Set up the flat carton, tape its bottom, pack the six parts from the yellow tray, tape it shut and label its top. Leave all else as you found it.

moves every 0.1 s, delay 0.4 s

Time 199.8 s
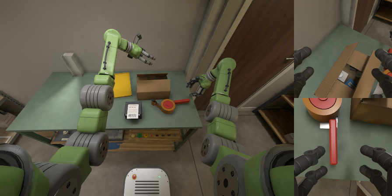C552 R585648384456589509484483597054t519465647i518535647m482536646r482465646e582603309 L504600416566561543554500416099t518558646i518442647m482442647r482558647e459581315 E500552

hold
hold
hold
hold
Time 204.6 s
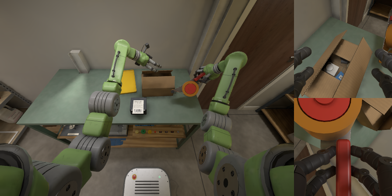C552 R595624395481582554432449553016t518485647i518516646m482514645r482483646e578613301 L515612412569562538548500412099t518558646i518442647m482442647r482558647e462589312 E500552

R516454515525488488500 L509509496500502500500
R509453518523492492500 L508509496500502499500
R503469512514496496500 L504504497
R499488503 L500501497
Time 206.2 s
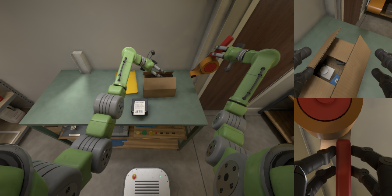C552 R611588409477537590406468490016t519485647i518517646m482514645r482483646e588611303 L522620410571562534544500410099t518558646i518442647m482442647r482558647e463593315 E500552

hold
hold
hold
L493504507
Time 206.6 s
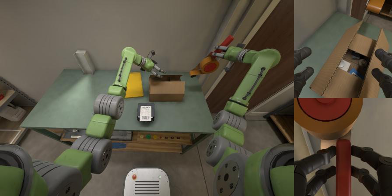C553 R612589407478538590406469490016t519485647i518517646m482514645r482482646e593610295 L524623407571562533544498410099t518558646i518442647m482442647r482558647e468593307 E500552

hold
hold
hold
R501496494 L501496494
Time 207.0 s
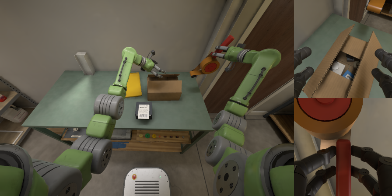C552 R611588409477537590406468489016t519485647i518517646m482514645r482482646e589610302 L523621410571562534544500410099t518558646i518442647m482442647r482558647e464593314 E500552

L498500496
L495505499
L495514499501500500500
L496521497
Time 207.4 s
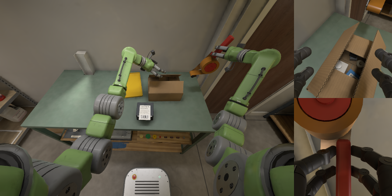C553 R612589408477537590406468490016t519485647i518517646m482514645r482482646e591610299 L524621409571562534544499410099t518558646i518442647m482442647r482558647e466593311 E500552

L498515496
L499503496
R500497496
hold
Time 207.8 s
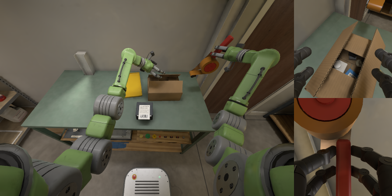C552 R611589409477537590406468489016t519485647i518517646m482514645r482482646e590610300 L522624409571562534544500410099t518558646i518442647m482442647r482558647e464595311 E500552

hold
Rm500470485
L497499499
L497499499
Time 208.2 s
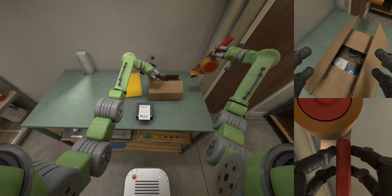C552 R611589408477537590406468489016t519485647i518517646m482514645r482482646e590610300 L522628408571562535544501410099t518558646i518442647m482442647r482558647e464597310 E500552

hold
hold
hold
hold
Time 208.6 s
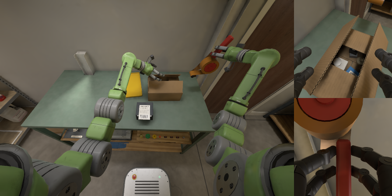C552 R611589409477537590406468489016t519485647i518517646m482514645r482483646e590610300 L522628408571562535544501410099t518558646i518442647m482442647r482558647e464597310 E500552

R501518498500500504500 L499517500500501500500
R503539497500499508500 L499535501
R505549497500499510500 L499539500500499499500
R506547497500500510500 L500533499500495499500
R505547496499500510500 L499531497500494500500
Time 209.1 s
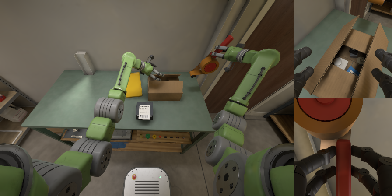C552 R611589409477537590406468489016t519485647i518517646m482514645r482483646e590610300 L522628408571562535544501410099t518558646i518442647m482442647r482558647e464597310 E500552

R505546496500499509500 L498530495500494501500
R505547497500499509500 L498525496r500498500
R504545498500499509500 L499522497m500501500
R502527500500500506500 L499518498
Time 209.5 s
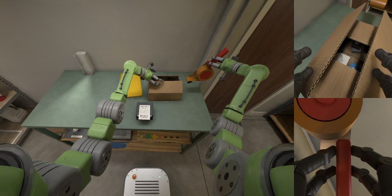C552 R613608408472534590411456489016t519485647i518517646m482515646r482483646e589618295 L522642409571561536545500411099t518558646i518442647m482441646r482559646e464602310 E500552

Lm500500501r500499501
R499497500
Lm500498501
hold
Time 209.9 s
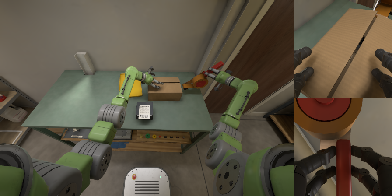C552 R616629408466530589418444487016t519485647i518517646m482515646r482483646e589623293 L522649410568561541550502414099t518558646i518442647m482442646r482558646e465607309 E500552

Lm500497500
R499499501
R499499502 Lm500496500
R499498502 L499510497499500500500
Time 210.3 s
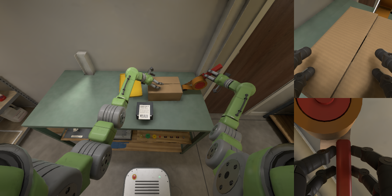C552 R616631408466530589419443488016t519485647i518517646m482515646r482483646e589623292 L522650410568561541551501414099t518558646i518442647m482444647r482559646e465607309 E500552

hold
Lm500495500
hold
R495499499500500501500
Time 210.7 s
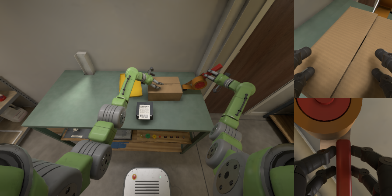C552 R616631409466530589419443488016t519485647i518517646m482515646r482483646e589623293 L522650410568561541551501414099t518558646i518442647m482444647r482558647e465607309 E500552

R484499499500500504500 Lm500495500
R479499499500500507500 Lm500494500
R486499499500500510500
R494496499500499511500t500527485i500468483m500469484
R496489500500499509500m500466482r500529484
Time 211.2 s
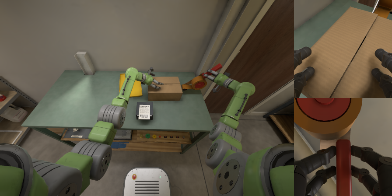C552 R615631408466529589420442488016t519485647i518517646m482515646r482483646e589623293 L522650410568561541551502414099t518558646i518442647m482443647r482558647e465607309 E500552

R494481501500500506500 Lm500495499
R492478500500500502500t501527486m500465481r500526486
R490477500500500497500
R490473500500500490500
